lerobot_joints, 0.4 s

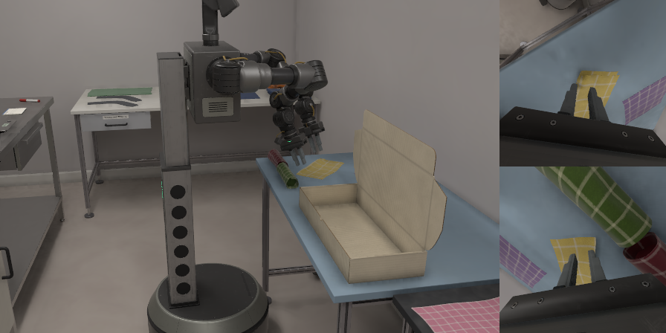R joints 88 -15 -124 102 -78 -20 161, 424 -25 56, 33 -21 -92, -69 61 -38, 22. L joints 85 28 -117 96 -39 -12 21, 559 138 54, 23 -32 -92, 69 -61 39, 22. Torso joints 790. Base. Camera -221 -1989 776, 20 92 -34, 98 -21 -1
{"right_j1.pos": 88.4, "right_j2.pos": -15.3, "right_j3.pos": -124.0, "right_j4.pos": 102.4, "right_j5.pos": -77.5, "right_j6.pos": -19.7, "right_j7.pos": 161.3, "right_grip.pos": 20, "left_j1.pos": 84.9, "left_j2.pos": 28.5, "left_j3.pos": -116.7, "left_j4.pos": 96.5, "left_j5.pos": -38.5, "left_j6.pos": -12.3, "left_j7.pos": 20.9, "left_grip.pos": 20, "t1.pos": 790.2, "forward.pos": 0.0, "left.pos": 0.0, "turn_left.pos": 0.0}

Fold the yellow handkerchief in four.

{"right_j1.pos": 92.9, "right_j2.pos": -6.0, "right_j3.pos": -122.8, "right_j4.pos": 105.1, "right_j5.pos": -66.8, "right_j6.pos": -19.5, "right_j7.pos": 136.8, "right_grip.pos": 23, "left_j1.pos": 86.7, "left_j2.pos": 25.8, "left_j3.pos": -113.6, "left_j4.pos": 98.4, "left_j5.pos": -48.2, "left_j6.pos": -13.6, "left_j7.pos": 41.2, "left_grip.pos": 23, "t1.pos": 790.1, "forward.pos": 0.2, "left.pos": 0.0, "turn_left.pos": 0.0}
